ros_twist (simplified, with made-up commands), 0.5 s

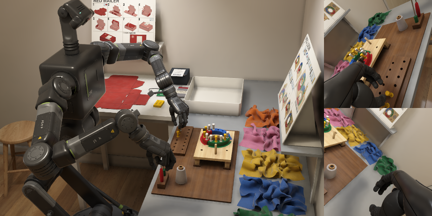R 455 -351 210, 0 0 -100, 98 18 0, 30, tips 15 24 124, 23 69 126, 6 69 125, -10 40 66, -21 39 59. L 413 152 90, 1 0 -100, -81 59 -1, 22, tips 15 -29 124, 24 -66 125, 6 -65 126, -10 -40 66, -21 -40 59. Base. Camera 767 -1459 1039, -23 86 -46, 97 23 -5

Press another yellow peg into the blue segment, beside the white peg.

right_twist: {linear: {x: 0.001, y: 0.000, z: 0.000}, angular: {x: 0.00, y: 0.00, z: 0.00}}
right_gripper: {position: 0.029}
right_thumb: {thumb_x: 0.000, thumb_y: 0.000, thumb_z: 0.000}
right_index: {index_x: 0.000, index_y: 0.000, index_z: 0.000}
right_middle: {middle_x: 0.000, middle_y: 0.000, middle_z: 0.000}
right_ring: {ring_x: 0.000, ring_y: 0.000, ring_z: 0.000}
right_little: {little_x: 0.000, little_y: 0.000, little_z: 0.000}
left_twist: {linear: {x: -0.003, y: 0.000, z: -0.025}, angular: {x: 0.00, y: 0.00, z: -0.08}}
left_gripper: {position: 0.022}
left_thumb: {thumb_x: 0.000, thumb_y: 0.000, thumb_z: 0.000}
left_index: {index_x: 0.000, index_y: 0.000, index_z: 0.000}
left_middle: {middle_x: 0.000, middle_y: 0.000, middle_z: 0.000}
left_ring: {ring_x: 0.000, ring_y: 0.000, ring_z: 0.000}
left_little: {little_x: 0.000, little_y: 0.000, little_z: 0.000}
cmd_vel: {linear: {x: 0.000, y: 0.000}, angular: {z: 0.000}}
